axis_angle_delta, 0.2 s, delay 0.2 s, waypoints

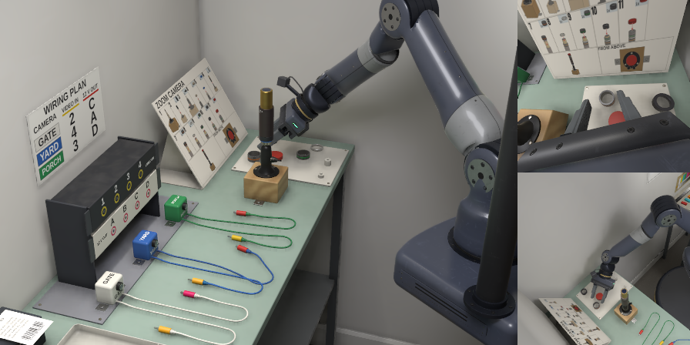R 688 93 55, 47 57 -67, 77 -64 0, 50. Camera -671 1115 912, 70 -52 -49, -60 -80 0

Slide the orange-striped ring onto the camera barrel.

position: 1.5 1.6 -3.8; rotation: -0.93 0.34 0.13 0.5
